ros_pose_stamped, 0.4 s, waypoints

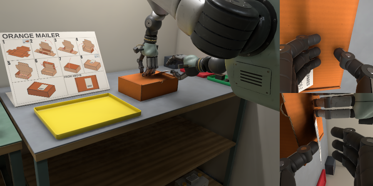R 540 -41 135, 96 15 -25, 24 4 97, 21, tips 0 -22 143, 23 16 146, 0 17 147, -23 16 147. L 653 38 93, 14 3 -99, 98 15 15, 21, tips 0 22 145, 23 -18 146, 0 -17 146, -23 -16 146. Base. Camera -260 649 367, 79 -51 -33, -53 -85 5
right_pose: {position: {x: 0.5404, y: -0.0407, z: 0.1347}, orientation: {x: 0.513, y: 0.600, z: 0.467, w: 0.398}}
right_gripper: {position: 0.0211}
right_thumb: {thumb_x: 0.0000, thumb_y: -0.0217, thumb_z: 0.1435}
right_index: {index_x: 0.0230, index_y: 0.0162, index_z: 0.1462}
right_middle: {middle_x: 0.0000, middle_y: 0.0171, middle_z: 0.1465}
right_ring: {ring_x: -0.0230, ring_y: 0.0160, ring_z: 0.1465}
left_pose: {position: {x: 0.6530, y: 0.0377, z: 0.0934}, orientation: {x: 0.650, y: 0.757, z: 0.060, w: 0.043}}
left_gripper: {position: 0.0211}
left_thumb: {thumb_x: 0.0000, thumb_y: 0.0216, thumb_z: 0.1449}
left_index: {index_x: 0.0230, index_y: -0.0180, index_z: 0.1460}
left_middle: {middle_x: 0.0000, middle_y: -0.0172, middle_z: 0.1459}
left_ring: {ring_x: -0.0230, ring_y: -0.0157, ring_z: 0.1459}
base: {forward: 0.0000, left: 0.0000, turn_left: 0.000}

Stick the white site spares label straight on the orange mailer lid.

right_pose: {position: {x: 0.5427, y: -0.1082, z: 0.1517}, orientation: {x: 0.515, y: 0.600, z: 0.465, w: 0.399}}
right_gripper: {position: 0.0197}
right_thumb: {thumb_x: 0.0000, thumb_y: -0.0204, thumb_z: 0.1445}
right_index: {index_x: 0.0230, index_y: 0.0161, index_z: 0.1458}
right_middle: {middle_x: 0.0000, middle_y: 0.0172, middle_z: 0.1465}
right_ring: {ring_x: -0.0230, ring_y: 0.0165, ring_z: 0.1469}
left_pose: {position: {x: 0.6118, y: 0.0321, z: 0.0883}, orientation: {x: 0.651, y: 0.756, z: 0.060, w: 0.040}}
left_gripper: {position: 0.0275}
left_thumb: {thumb_x: 0.0000, thumb_y: 0.0213, thumb_z: 0.1454}
left_index: {index_x: 0.0230, index_y: -0.0217, index_z: 0.1471}
left_middle: {middle_x: 0.0000, middle_y: -0.0239, middle_z: 0.1480}
left_ring: {ring_x: -0.0230, ring_y: -0.0259, ring_z: 0.1484}
base: {forward: -0.0001, left: -0.0001, turn_left: 0.000}
